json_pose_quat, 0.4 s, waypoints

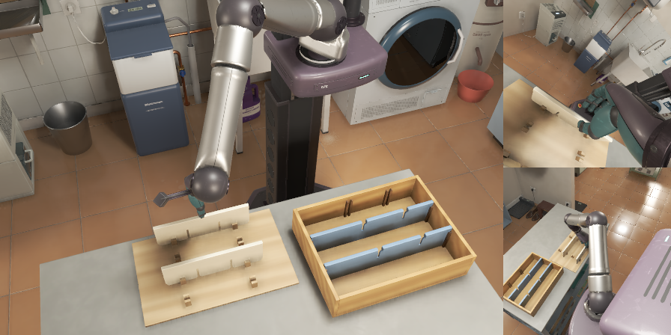R 327 -449 129, 0 0 -100, -100 1 0, 27, tips 15 26 124, 21 68 125, 4 68 125, -13 68 122, -27 70 109. Base. Camera 1086 -565 1106, -63 22 -74, 35 94 -3
{"arm": {"position": [0.327, -0.449, 0.129], "rotation": [0.001, -0.702, 0.712, 0.000], "gripper": 0.027, "thumb": [0.015, 0.026, 0.124], "index": [0.021, 0.068, 0.125], "middle": [0.004, 0.068, 0.125], "ring": [-0.013, 0.068, 0.122], "little": [-0.027, 0.070, 0.109]}, "base": [0.000, 0.000, 0.000]}

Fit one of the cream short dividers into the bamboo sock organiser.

{"arm": {"position": [0.324, -0.458, 0.091], "rotation": [0.001, -0.700, 0.714, 0.002], "gripper": 0.028, "thumb": [0.015, 0.025, 0.124], "ring": [-0.013, 0.069, 0.122]}}
